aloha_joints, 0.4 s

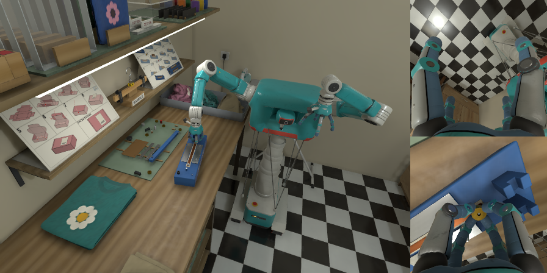R joints -47 138 24 97 -51 63 79, 383 -484 906, -14 -3 -99, -37 93 3, 15, tips 0 -15 123, 16 0 123, 0 14 123, -13 0 122. L joints 106 47 -52 94 -66 115 -11, 399 131 1164, 1 0 -100, 0 -100 0, 126, tips 0 73 123, 73 0 123, 0 -73 123, -73 0 123. Torso joints 383. Base. Camera 1490 -102 1773, -78 -23 -58, -31 95 4
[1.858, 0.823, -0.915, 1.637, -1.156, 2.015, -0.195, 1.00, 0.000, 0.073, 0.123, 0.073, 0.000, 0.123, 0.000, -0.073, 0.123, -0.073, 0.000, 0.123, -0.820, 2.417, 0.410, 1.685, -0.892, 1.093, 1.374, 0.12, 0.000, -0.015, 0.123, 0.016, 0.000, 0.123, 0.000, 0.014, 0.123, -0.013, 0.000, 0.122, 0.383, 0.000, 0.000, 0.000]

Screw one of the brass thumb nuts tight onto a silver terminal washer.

[1.858, 0.824, -0.915, 1.638, -1.156, 2.015, -0.195, 1.00, 0.000, 0.073, 0.123, 0.073, 0.000, 0.123, 0.000, -0.073, 0.123, -0.073, 0.000, 0.123, -0.816, 2.428, 0.399, 1.687, -0.886, 1.086, 1.427, 0.00, 0.001, 0.003, 0.112, -0.010, -0.001, 0.107, 0.003, -0.008, 0.110, 0.006, -0.001, 0.112, 0.383, 0.000, 0.000, 0.000]
